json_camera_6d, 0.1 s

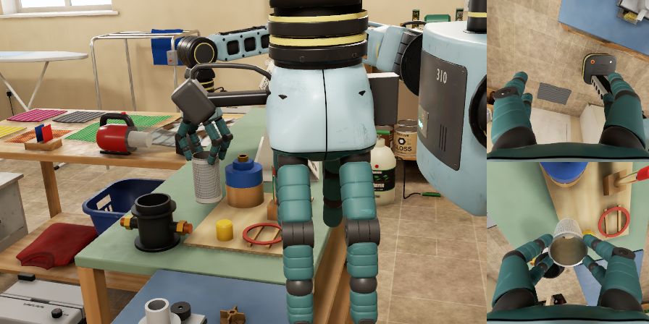R -83 -17 1186, 5 94 33, 82 15 -55, 41, tips 19 -28 130, 19 29 131, -19 30 131, -19 -30 131. L 53 63 380, 5 94 33, 1 -33 94, 112, tips 19 66 131, 19 -66 131, -19 -66 131, -19 66 131. Base. Camera 548, -5 -94 -33
{"right": {"position": [-0.083, -0.017, 1.186], "rotation": [0.569, -0.299, 0.766, 0.820, 0.147, -0.553], "gripper": 0.041, "thumb": [0.019, -0.028, 0.130], "index": [0.019, 0.029, 0.131], "middle": [-0.019, 0.030, 0.131], "ring": [-0.019, -0.030, 0.131]}, "left": {"position": [0.053, 0.063, 0.380], "rotation": [-0.998, 0.045, 0.031, 0.015, -0.332, 0.943], "gripper": 0.112, "thumb": [0.019, 0.066, 0.131], "index": [0.019, -0.066, 0.131], "middle": [-0.019, -0.066, 0.131], "ring": [-0.019, 0.066, 0.131]}, "base": [0.000, 0.000, 0.000]}

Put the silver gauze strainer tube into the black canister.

{"right": {"position": [-0.140, -0.040, 1.146], "rotation": [0.555, -0.302, 0.775, 0.830, 0.141, -0.540], "gripper": 0.027, "thumb": [0.019, -0.018, 0.128], "index": [0.019, 0.010, 0.126], "middle": [-0.019, 0.011, 0.126], "ring": [-0.019, -0.010, 0.126]}, "left": {"position": [0.052, 0.064, 0.379], "rotation": [-0.998, 0.046, 0.032, 0.014, -0.335, 0.942], "gripper": 0.112, "thumb": [0.019, 0.066, 0.131], "index": [0.019, -0.066, 0.131], "middle": [-0.019, -0.066, 0.131], "ring": [-0.019, 0.066, 0.131]}, "base": [0.000, 0.000, 0.000]}
